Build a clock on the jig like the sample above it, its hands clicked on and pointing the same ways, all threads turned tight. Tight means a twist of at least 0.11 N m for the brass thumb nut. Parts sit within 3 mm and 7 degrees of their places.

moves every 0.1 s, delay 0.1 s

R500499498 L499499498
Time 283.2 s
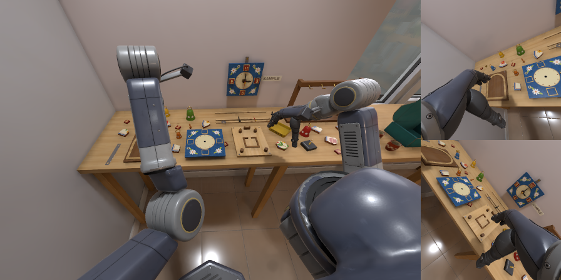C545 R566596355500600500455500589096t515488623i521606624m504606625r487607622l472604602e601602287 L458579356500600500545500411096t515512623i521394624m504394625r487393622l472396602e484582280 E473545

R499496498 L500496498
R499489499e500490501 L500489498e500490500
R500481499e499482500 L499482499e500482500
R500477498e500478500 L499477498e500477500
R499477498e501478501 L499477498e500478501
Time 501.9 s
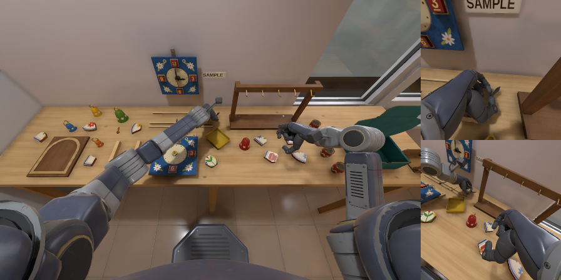C555 R569624334465594500483494598020t517523607i517571608m506544574r490540566l478539559e596620243 L507652395555581522537500407003t517467607i519442608m506455563r490457556l478458551e437608299 E500555

L470486461500518500500t501492496i501508496e455504474
L470487460500518500500t500491495i501509495e458501473
L470487461499518499500t501490495i502510495e461497474
L469487461499518499500e463494474
L469486462500518500500
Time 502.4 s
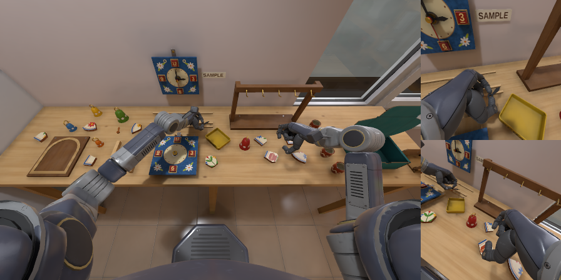C555 R569624334465594500483494598020t517523607i517571608m506544574r490540566l478539559e596620244 L491644374559581504506500400003t517467607i518442608m506455563r490457556l478458551e413611283 E500555

L469486461500518500500
L469486461499518500500
L470487462499519500500
L472488464500519500500
L477491471500518500500
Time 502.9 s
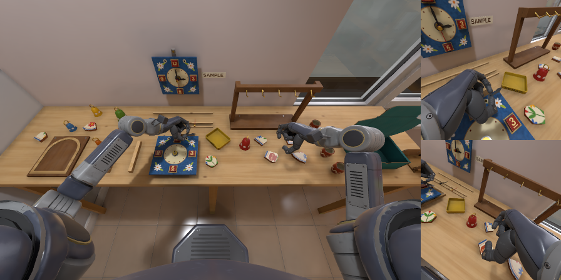C555 R569624334465594500483494598020t517523607i517571608m506544574r490540566l478539559e596620244 L475637352557581485473501404003t517467607i520443609m506455563r490457556l478458551e399608268 E500555

L481496478499517500500e490491497
L483504479499511500500e493496491
L484512479t502491495i500508495l500500499
L490516486500501500500t501494497i499505497
L496516494t501495497i499504497
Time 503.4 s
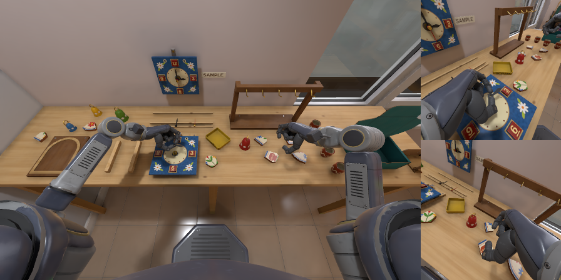C555 R569624334466594500483494598020t517523607i517571608m506544574r490540566l478539559e597619244 L464638337552581472452501412003t517467607i519443609m506455563r490457556l478458551e395608257 E500555

L499510499l501500500
Li501505497l501500501
Lm500500501
hold
hold
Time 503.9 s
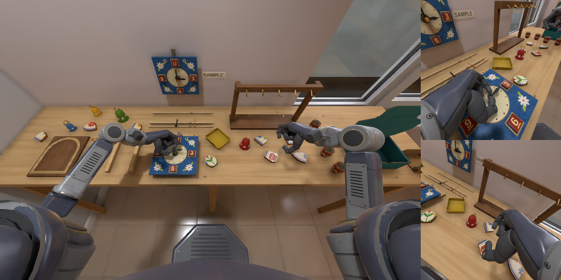C555 R569624334466594500483494598020t517523607i517571608m506544574r490540566l478539559e597620244 L463642337552581472451501413003t517467607i518442608m506455564r490457556l478458551e396609257 E500555

hold
hold
L501500499
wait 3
L500499499
hold
hold
L501500499499500500500
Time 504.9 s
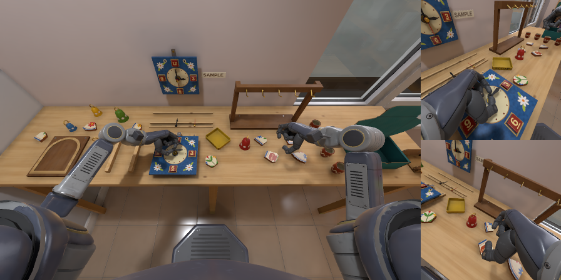C555 R569624334466594500483494598020t517523607i517571608m506544574r490540566l478539559e597620244 L463642337552581472451501413003t517467607i518442608m506455564r490457556l478458551e396609257 E500555

L502500499498500501500
L501502499498500501500
L500505499
L500507499
L500507499
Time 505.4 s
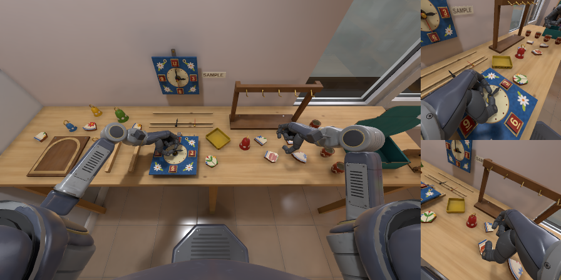C555 R569624334466594500483494598020t517523607i517571608m506544574r490540566l478539559e597620244 L464644337551580470451498413003t517467607i518442608m506455564r490457556l478458551e397610258 E500555

L500507499
L500506499
hold
hold
hold
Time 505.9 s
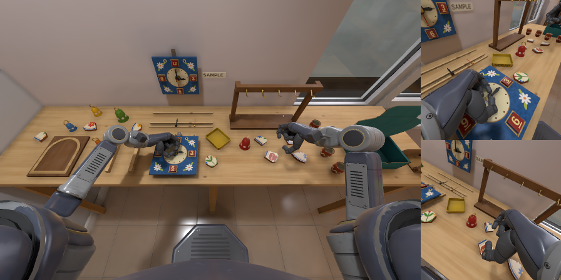C555 R569624334466594500483494598020t517523607i517571608m506544574r490540566l478539559e597620244 L464646337551580470451498413003t517467607i518442608m506455564r490457556l478458551e398610258 E500555

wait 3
L500500499
L500501499
L500503499500500499500
L500504499
L500505499i501506497
L500506499t500494497
L500506499i502508496m500500499
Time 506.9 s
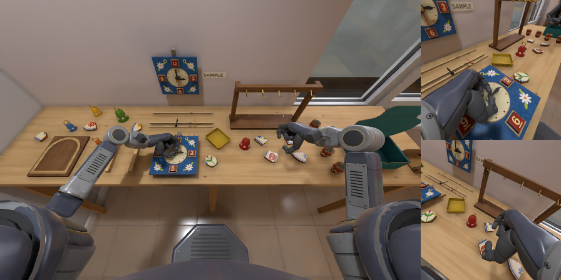C555 R569624334466594500483494598020t517523607i517571608m506544574r490540566l478539559e596620244 L464647337552580470451499413003t518467606i518442608m506455564r490457556l478458551e398611258 E500555

Lt500492497
Lt499492496i501509495
Lt499490495i501510495
Lt499491496i501509496
L500502499t499493497i502508497
L500500499i501507497
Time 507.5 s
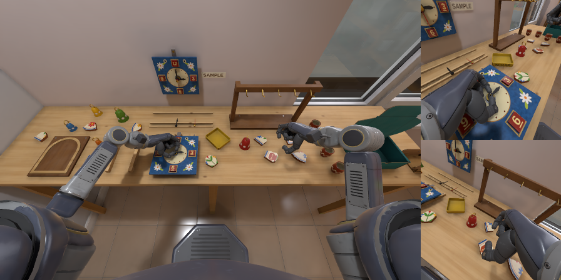C555 R569624334466594500483494598020t517523607i517571608m506544574r490540566l478539559e597620245 L464647338552580470451499413003t519467606i518442608m506455563r490457556l478458551e398611258 E500555

L500498499t498494497
L501496498t498495497i500506497
Lt499496498i501505498e497496501
L500497499t499497498i501504498m500500501
Lt500496498i501505498r500501501
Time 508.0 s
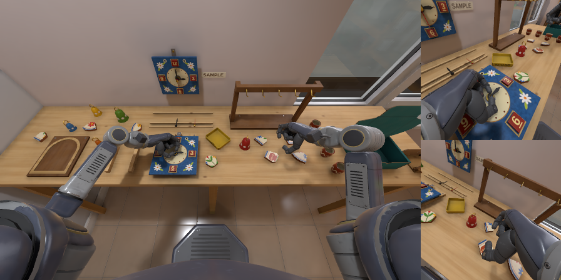C555 R569624334466594500483494598020t517523607i517571608m506544574r490540566l478539559e597620244 L464647337552580470451498413003t517467607i518442608m506455563r490457556l478458551e397610257 E500555

Li501505497
L500498499t500495497i501506497
hold
Lt500496498i501504498
Lt500499499i500501499
Lt500501500i500499500
Lt500503500i500498500
Lt500504500i499496500
Lt500504500i499493500m500501504r500501502l500501501
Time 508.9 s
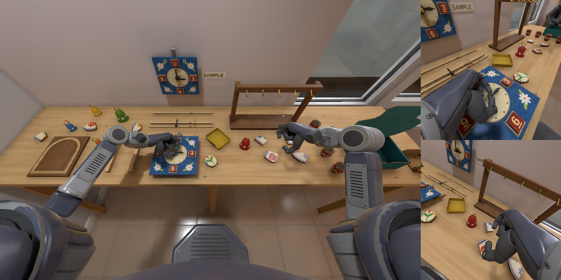C555 R569624334466594500483494598020t517523607i517571608m506544574r490540566l478539559e596620244 L464646337552580470451499413006t517468607i518441609m506455564r490458557l478458552e397610258 E500555

Lt500502500m500501507r500503504l501503503
Li500497500m500502507r500502507l501502505
Li500500499m500500506l500501504
Lm500500504l500501503
L500499499t501499500r500500502l500500502
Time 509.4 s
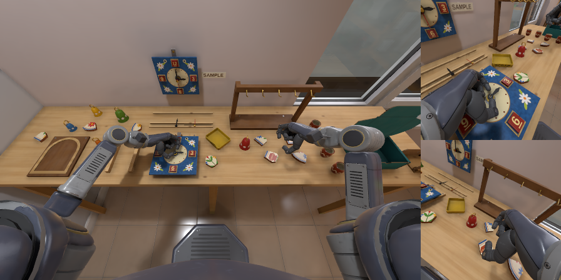C555 R569624334466594500483494598020t517523607i517571608m506544574r490540566l478539559e596620244 L464646337552580470451498413011t517471607i518435608m506457572r490460564l478461557e397610258 E500555

hold
Ll501500502
L500498499
L500495499l500500501
L500492499
L499489500501501501500
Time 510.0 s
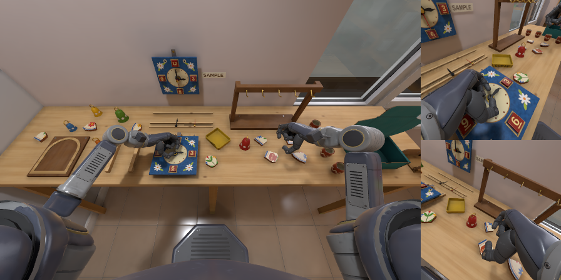C555 R569624334466594500483494598020t517523607i517571608m506544574r490540566l478539559e596620244 L464645337552580470451498413009t518470607i518435608m506456574r490460566l479462559e397610258 E500555

L497490507503504502500
L496493516505507504500
L494494524507509506500i500501500
L492493529509511507500
L491493532510513507500e500480537
